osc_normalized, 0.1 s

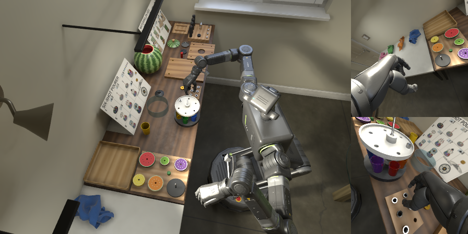R 367 -426 61, -8 19 -98, 93 37 0, 24, tips 15 20 125, 16 74 125, 6 43 74, -10 40 66, -22 39 59. L 434 349 320, 0 0 -100, -100 0 0, 33, tips 15 -13 125, 15 -80 126, 6 -43 74, -10 -41 66, -22 -39 59. Base. Camera 567 596 1314, -5 -55 -83, -99 13 -3

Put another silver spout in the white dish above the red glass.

[0.000, -0.001, -0.018, 0.000, 0.000, 0.000, 0.69, 0.000, 0.000, 0.000, 0.000, 0.000, 0.000, 0.000, 0.000, 0.000, 0.000, 0.000, 0.000, 0.000, 0.000, 0.000, 0.000, 0.000, 0.000, 0.000, 0.000, 0.000, 0.30, 0.000, 0.000, 0.000, 0.000, 0.000, 0.000, 0.000, 0.000, 0.000, 0.000, 0.000, 0.000, 0.000, 0.000, 0.000, 0.000, 0.000, 0.000]
